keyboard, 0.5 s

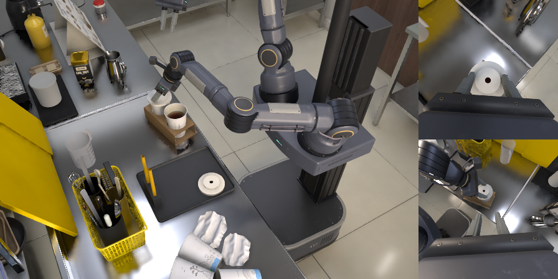R -174 873 1336, -21 84 -50, -93 0 38, 30. L -217 1066 1181, -49 85 20, 37 0 93, 62. Base. Camera 2009, -1 75 66, 100 2 0

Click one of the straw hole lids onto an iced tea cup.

R> d1 L> d2 r5 s1 z11
